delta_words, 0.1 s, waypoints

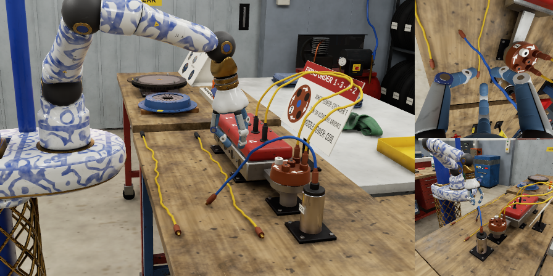R 86 406 1211, 20 98 6, 97 -19 -15, 30, tips 0 -23 146, 20 11 147, -20 11 146. Base. Camera 1437, 1 31 95, 100 -2 0

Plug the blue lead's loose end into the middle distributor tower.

R left 20 down 40 away 30 cw 11 tipleft 8 open 1t500501500i500500500m500500500 B500500500
